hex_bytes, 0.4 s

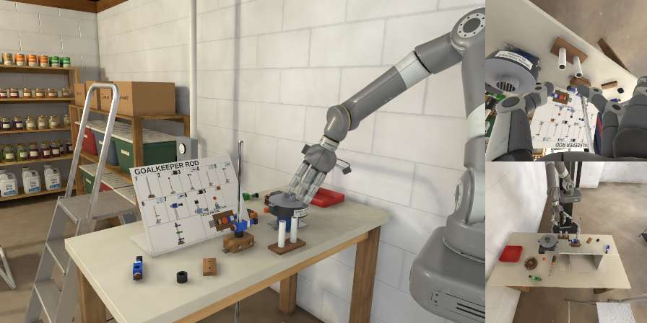R 207 348 1104, -38 92 11, -35 -4 -94, 44, tips 0 -35 176, 30 124 157, 0 31 178, -30 123 159. Base. Camera 546, 1 22 98, 100 -2 0

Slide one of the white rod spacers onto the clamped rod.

8E178098A7A9848759B3080080080080080080080080080080080F7F0800800800
